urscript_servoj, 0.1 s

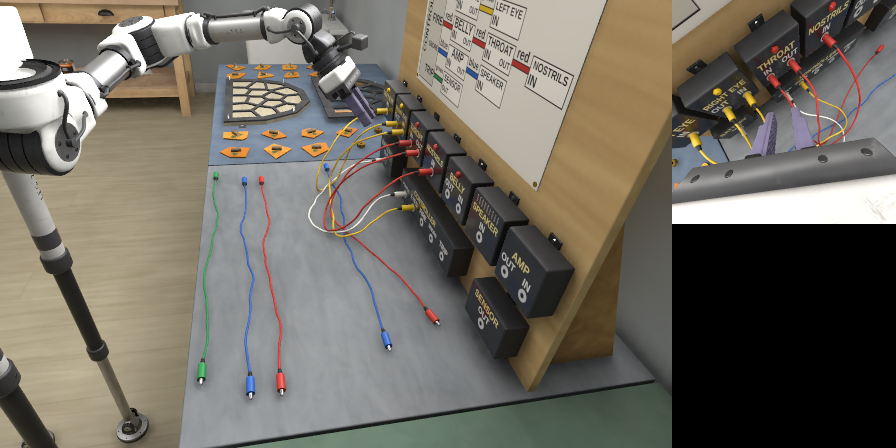R joints -76 99 78 101 -100 -59 -1, 820 144 221, 58 -27 -76, -43 -90 -1, 22. Torso joints 628. Base. Camera 574 -711 574, 18 79 -58, 98 -19 5
servoj([-1.3279, 1.7341, 1.3643, 1.7660, -1.7484, -1.0364, -0.0244])
rq_move(205)
set_torso([0.628])
set_base([0.000, 0.000, 0.0000])

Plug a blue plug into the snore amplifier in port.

servoj([-1.2843, 1.7166, 1.3580, 1.8246, -1.7840, -1.0367, 0.0290])
